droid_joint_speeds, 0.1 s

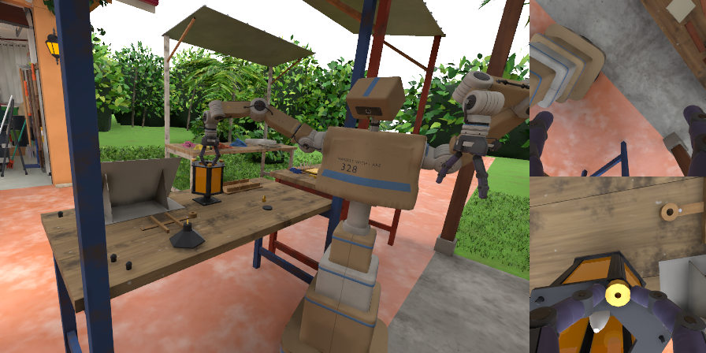R joints -26 125 -26 49 -63 59 92, 218 -742 240, 0 -1 -100, 89 -45 0, 23, tips 0 -20 145, 0 19 146. L joints 156 35 -121 111 -84 51 9, 315 284 359, 0 0 -100, 82 57 0, 126, tips 0 75 146, 0 -74 147. Torso joints 493. Base. Camera 1226 104 515, -86 -44 -24, -47 88 9

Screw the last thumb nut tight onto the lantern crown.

[-0.02, 0.01, -0.01, -0.01, 0.01, 0.03, 0.01, 0.75, 0.000, -0.016, 0.000, 0.000, 0.023, 0.001, 0.00, 0.00, 0.00, 0.00, 0.00, 0.00, 0.01, 0.00, 0.000, 0.000, 0.000, 0.000, 0.000, 0.000, 0.000, 0.000, 0.000, 0.00]
